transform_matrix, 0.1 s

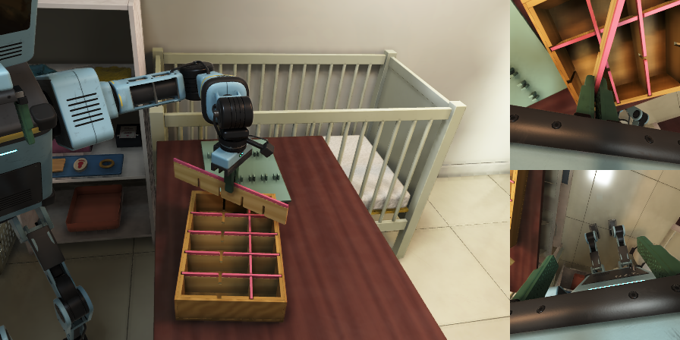R 365 21 404, 0 0 -100, 0 -100 0, 110. L 414 481 147, -1 1 -100, 32 -95 -1, 4. Base. Camera 1026 -36 772, -58 57 -58, 66 75 7
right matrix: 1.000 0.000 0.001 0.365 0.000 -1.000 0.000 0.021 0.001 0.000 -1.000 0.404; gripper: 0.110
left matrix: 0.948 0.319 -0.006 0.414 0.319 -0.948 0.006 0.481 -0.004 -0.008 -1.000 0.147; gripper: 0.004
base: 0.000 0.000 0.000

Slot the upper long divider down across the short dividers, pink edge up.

left matrix: 0.986 0.167 -0.005 0.428 0.167 -0.986 0.007 0.466 -0.004 -0.008 -1.000 0.148; gripper: 0.000
